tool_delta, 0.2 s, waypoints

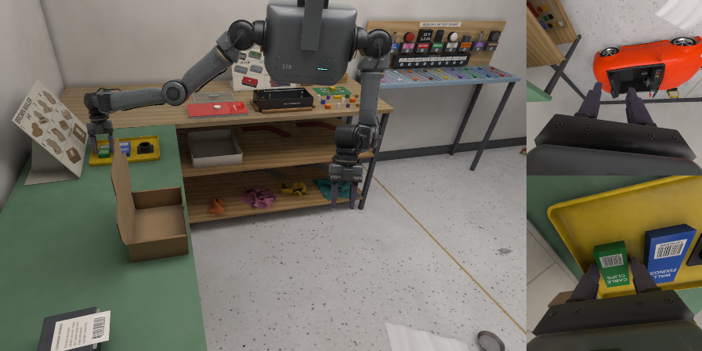R -651 790 1307, 7 97 -25, 96 0 27, 56. L 278 662 831, 0 89 -46, 100 -4 -8, 44. Base. Camera 1632, 3 56 83, 100 -5 0

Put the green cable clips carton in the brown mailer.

R500500500500500500495 B500500500
